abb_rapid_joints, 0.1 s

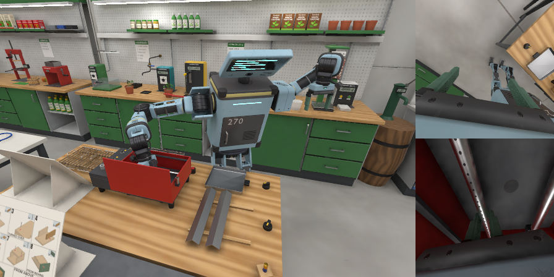R joints 134 106 -126 106 -88 69 -62, 339 -549 953, 26 21 -94, -87 48 -13, 18. L joints 8 122 39 122 -47 95 -133, 298 314 1258, 0 0 -100, 0 -100 0, 110. Torso joints 488. Base. Camera 1191 -475 1615, -86 20 -46, 22 97 0
T_ROB_R: MoveAbsJ [133.9,105.6,-126.1,106.0,-87.6,69.4,-61.8], vmax, fine, tool0;
T_ROB_R: g_MoveTo 17.9;
T_ROB_L: MoveAbsJ [7.7,122.4,38.8,122.0,-47.0,94.8,-132.6], vmax, fine, tool0;
T_ROB_L: g_MoveTo 110.0;
Set_torso [488.0];
Set_base [0.0,0.0,0.0];

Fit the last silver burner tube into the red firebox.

T_ROB_R: MoveAbsJ [133.6,105.4,-126.5,105.7,-87.6,68.7,-61.9], vmax, fine, tool0;
T_ROB_R: g_MoveTo 0.3;
